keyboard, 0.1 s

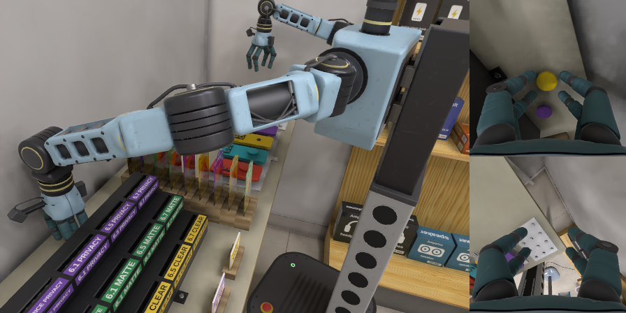R 129 381 1316, 0 100 0, 75 0 66, 59, tips 18 -38 131, 19 38 131, -19 38 131, -19 -37 131. L -318 542 502, 0 100 0, -76 0 65, 34, tips 19 25 131, 19 -25 131, -19 -25 131, -19 25 131. Base. Camera 568, 4 53 85, 100 -7 0

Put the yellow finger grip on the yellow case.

L> f1
